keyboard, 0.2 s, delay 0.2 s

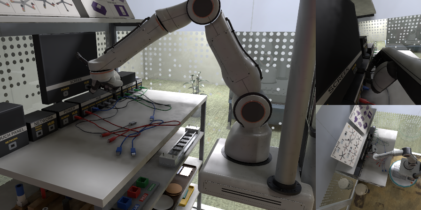R -288 296 1186, -51 72 48, 48 -22 85, 0, tips 25 55 154, 27 74 156, 9 64 89, -14 61 79, -31 60 72. Base. Camera 415, 0 30 95, 100 1 0

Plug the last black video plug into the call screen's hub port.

-
